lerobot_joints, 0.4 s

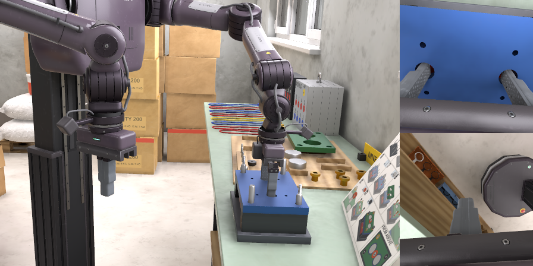R joints 104 71 -121 122 -72 -6 49, 370 -301 166, 0 0 -100, -100 0 0, 0. L joints 86 13 -115 65 -65 6 -4, 551 86 88, 0 0 -100, 51 -86 0, 100. Torso joints 843. Base. Camera 919 -878 491, -50 83 -26, 85 52 3
{"right_j1.pos": 103.8, "right_j2.pos": 70.9, "right_j3.pos": -121.5, "right_j4.pos": 122.1, "right_j5.pos": -71.7, "right_j6.pos": -6.1, "right_j7.pos": 48.8, "right_grip.pos": 0, "left_j1.pos": 85.5, "left_j2.pos": 12.8, "left_j3.pos": -114.8, "left_j4.pos": 65.4, "left_j5.pos": -64.6, "left_j6.pos": 6.4, "left_j7.pos": -4.1, "left_grip.pos": 91, "t1.pos": 843.3, "forward.pos": 0.0, "left.pos": 0.0, "turn_left.pos": 0.0}

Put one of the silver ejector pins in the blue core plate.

{"right_j1.pos": 103.9, "right_j2.pos": 70.9, "right_j3.pos": -121.4, "right_j4.pos": 122.3, "right_j5.pos": -71.8, "right_j6.pos": -6.0, "right_j7.pos": 48.9, "right_grip.pos": 0, "left_j1.pos": 93.3, "left_j2.pos": 21.6, "left_j3.pos": -112.8, "left_j4.pos": 79.3, "left_j5.pos": -68.9, "left_j6.pos": 7.1, "left_j7.pos": -0.7, "left_grip.pos": 56, "t1.pos": 843.0, "forward.pos": 0.0, "left.pos": 0.1, "turn_left.pos": 0.0}
